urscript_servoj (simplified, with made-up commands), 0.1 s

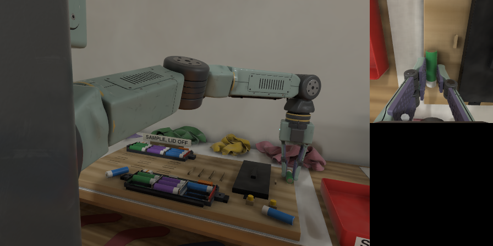R joints 6 101 103 49 73 88 -50, 816 -343 47, 0 0 -100, 6 100 0, 17. Torso joints 618. Base. Camera 66 -214 316, 95 25 -20, 26 -96 5
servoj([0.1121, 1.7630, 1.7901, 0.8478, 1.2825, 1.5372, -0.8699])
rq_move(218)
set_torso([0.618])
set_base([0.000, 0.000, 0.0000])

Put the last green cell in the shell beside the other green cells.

servoj([0.1133, 1.7668, 1.7886, 0.8450, 1.2810, 1.5422, -0.8685])
rq_move(233)
set_base([0.000, 0.000, 0.0001])
